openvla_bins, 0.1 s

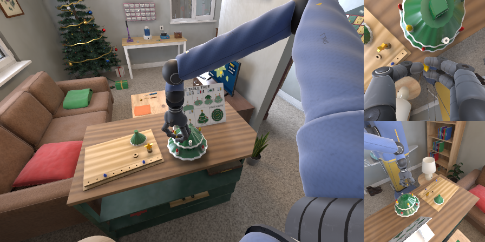R -28 90 785, 0 76 65, 93 24 -28, 0, tips 0 -13 158, 15 9 160, -15 10 160. Camera 785, 0 -76 -65

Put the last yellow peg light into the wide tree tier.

142 123 130 128 124 124 0 128 128 128 128 128 128 128 128 128
